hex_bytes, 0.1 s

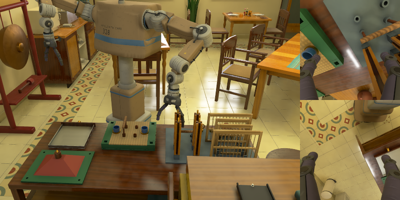R -610 525 1525, 0 100 1, 84 1 -55, 126, tips 0 -74 146, 0 74 147. L 98 722 1127, -9 98 -15, 88 1 -48, 124, tips 0 71 146, 0 -70 147. Base. Camera 854, 0 47 88, 100 1 0

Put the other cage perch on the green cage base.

8008008008008008000008008008008008008008388B280D7CF7FC72605A800800800800800800800800800
